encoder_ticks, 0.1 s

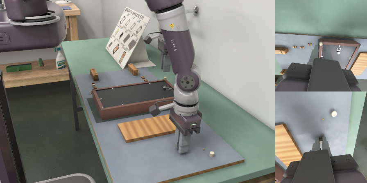R joints 32 66 31 63 0 19 -32, 419 -411 31, 0 0 -100, 0 -100 0, 12. L joints -20 74 11 52 0 42 13, 554 11 111, 0 0 -100, -12 -99 0, 22. Torso joints 828. Base. Camera 83 -977 524, 30 85 -44, 94 -33 0
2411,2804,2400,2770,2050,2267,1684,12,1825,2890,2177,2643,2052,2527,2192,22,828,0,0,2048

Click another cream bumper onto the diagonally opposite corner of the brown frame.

2412,2775,2404,2790,2050,2272,1682,0,1825,2890,2177,2644,2052,2526,2192,22,828,0,0,2048
